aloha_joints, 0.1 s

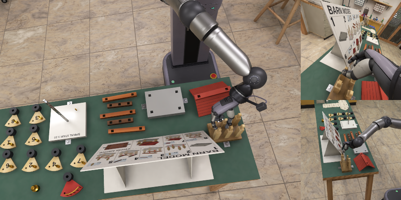R joints 115 -5 42 50 96 83 -31, 672 -65 146, 51 -2 -86, -6 -100 -1, 14, tips 13 20 104, 13 58 105, 5 36 62, -9 34 55. Torso joints 678. Base. Camera 930 -272 958, -44 -3 -90, 11 99 -9
[2.000, -0.082, 0.736, 0.866, 1.671, 1.443, -0.537, 0.18, 0.013, 0.020, 0.104, 0.013, 0.058, 0.105, 0.005, 0.036, 0.062, -0.009, 0.034, 0.055, 0.678, 0.000, 0.000, 0.000]

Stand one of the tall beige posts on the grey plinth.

[1.983, -0.082, 0.722, 0.884, 1.655, 1.427, -0.507, 0.18, 0.013, 0.020, 0.105, 0.013, 0.058, 0.105, 0.005, 0.037, 0.063, -0.009, 0.034, 0.056, 0.678, 0.000, 0.000, 0.000]
